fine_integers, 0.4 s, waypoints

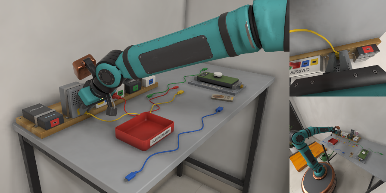R 721 8 50, 66 -9 -75, 13 99 0, 12. Camera 131 576 431, 49 -78 -39, -85 -53 0
72094,837,4953,1517,24125,-611,1179

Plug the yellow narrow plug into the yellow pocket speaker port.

71938,831,4908,1521,24075,-611,2679
